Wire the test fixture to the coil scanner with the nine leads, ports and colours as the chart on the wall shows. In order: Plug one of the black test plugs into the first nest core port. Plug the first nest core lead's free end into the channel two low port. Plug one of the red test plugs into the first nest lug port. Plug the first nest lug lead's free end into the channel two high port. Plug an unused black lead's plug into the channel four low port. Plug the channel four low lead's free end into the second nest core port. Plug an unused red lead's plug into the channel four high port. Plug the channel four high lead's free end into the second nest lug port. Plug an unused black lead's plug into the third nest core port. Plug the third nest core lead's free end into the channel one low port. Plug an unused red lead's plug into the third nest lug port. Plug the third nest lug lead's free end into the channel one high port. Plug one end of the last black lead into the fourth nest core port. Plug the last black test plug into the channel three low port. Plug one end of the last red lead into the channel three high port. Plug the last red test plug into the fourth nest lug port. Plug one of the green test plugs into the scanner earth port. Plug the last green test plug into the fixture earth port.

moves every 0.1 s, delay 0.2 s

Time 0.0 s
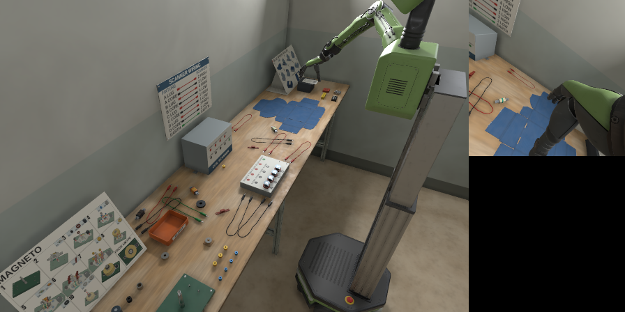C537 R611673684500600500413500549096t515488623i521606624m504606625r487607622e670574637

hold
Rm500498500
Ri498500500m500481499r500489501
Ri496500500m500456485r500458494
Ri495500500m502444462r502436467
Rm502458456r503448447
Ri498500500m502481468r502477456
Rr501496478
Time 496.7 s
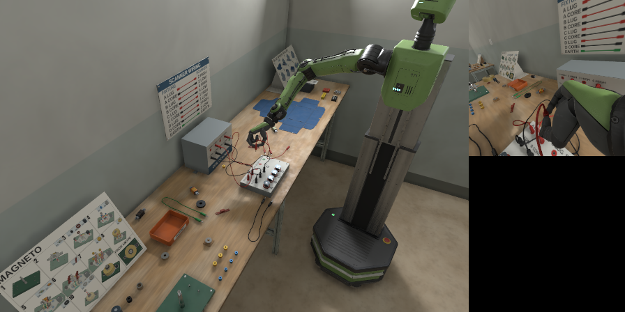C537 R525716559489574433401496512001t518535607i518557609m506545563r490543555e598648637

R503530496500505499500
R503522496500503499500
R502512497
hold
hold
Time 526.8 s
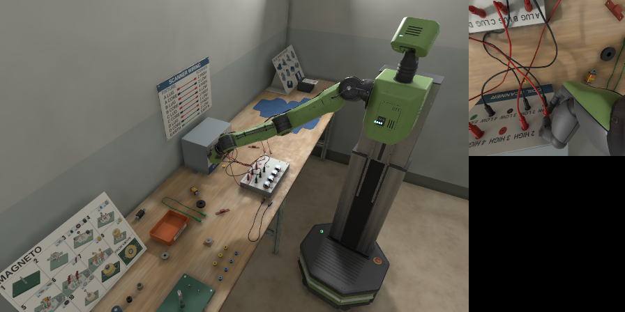C537 R470720562460524588483593467001t518535606i518557608m507545562r489544556e555678557

R496501504500500501500
R495502503499499501500
R495501503
R494500502
R494499503499500501500
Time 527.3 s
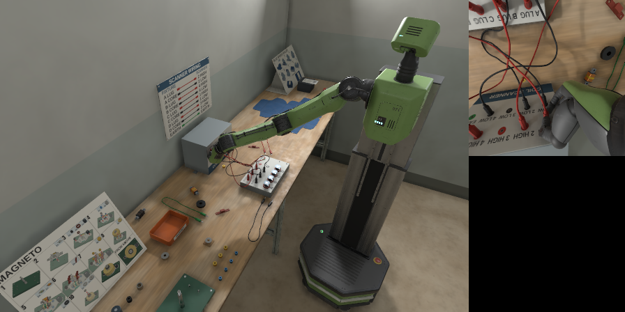C537 R470720562459524588482592466001t518535606i519557608m507545562r489544556e555677557

R495499503
R496499504
R496499505500500500500
hold
R495500504
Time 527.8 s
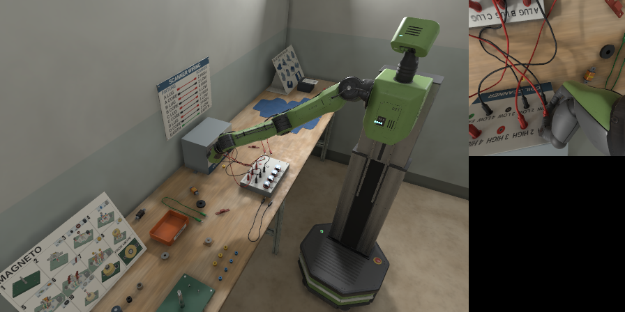C537 R469720562459524588481592466001t519535606i519557607m507545562r489544556e555677557

hold
hold
R498500502500501500500t500514492i503486493
R501500501500502499500t500505498i501495498
R501500501t500499500i500501500
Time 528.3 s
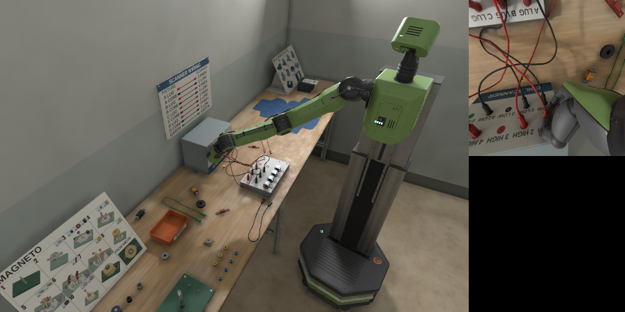C537 R469720562460525588481592466001t519535606i519557608m507545562r489544556e555677557

R501500500t501498500i500502500
Rt500496501i499504500
Rt500495500i499504500
Rt499496500i499506500m500499505r500498504
Rt499499500m500499506r500499505
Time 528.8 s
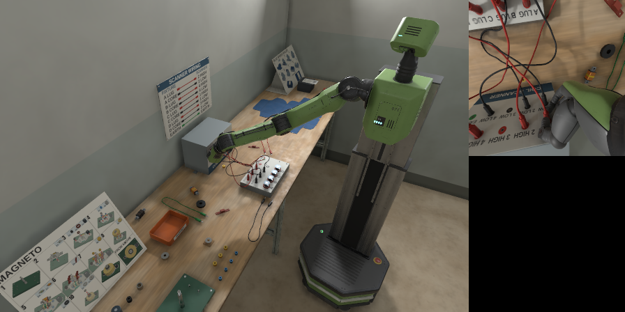C537 R469720563461525589482592466007t519531607i518560608m507545562r489544556e554677556

R501499498t499498500i499505500m500500507r500499505
R503496487498499499500m500500506r500499505
R506492474497499499500i500502500m500500505r501499504
R510488462496498499500m500499504r501498504
R515486455495498499500
